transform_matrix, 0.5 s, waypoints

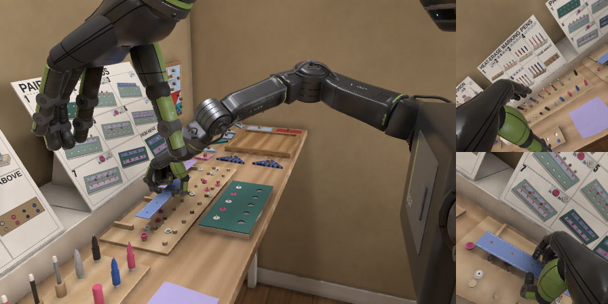R 599 -92 51, 0 11 -99, 100 1 0, 14, tips 17 26 106, 17 67 108, 6 44 67, -10 41 60, -21 41 54. L 423 285 327, 0 0 -100, -100 0 0, 96, tips 15 12 123, 21 -106 124, 4 -106 125, -13 -107 122, -28 -104 102. Base. Camera 214 566 435, 31 -89 -34, -94 -33 0
right matrix: -0.006 1.000 0.004 0.599 0.994 0.005 0.107 -0.092 0.107 0.004 -0.994 0.051; gripper: 0.014; thumb: 0.017 0.026 0.106; index: 0.017 0.067 0.108; middle: 0.006 0.044 0.067; ring: -0.010 0.041 0.060; little: -0.021 0.041 0.054
left matrix: 0.000 -1.000 -0.002 0.423 -1.000 0.000 -0.002 0.285 0.002 0.002 -1.000 0.327; gripper: 0.096; thumb: 0.015 0.012 0.123; index: 0.021 -0.106 0.124; middle: 0.004 -0.106 0.125; ring: -0.013 -0.107 0.122; little: -0.028 -0.104 0.102
base: 0.000 0.000 0.000

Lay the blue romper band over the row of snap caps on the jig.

right matrix: 0.004 1.000 0.001 0.557 0.992 -0.004 0.123 -0.121 0.123 0.000 -0.992 0.048; gripper: 0.000; thumb: 0.017 0.032 0.104; index: 0.018 0.061 0.106; middle: 0.006 0.045 0.063; ring: -0.010 0.043 0.056; little: -0.021 0.042 0.051
left matrix: 0.000 -1.000 -0.002 0.424 -1.000 0.000 -0.002 0.286 0.002 0.002 -1.000 0.327
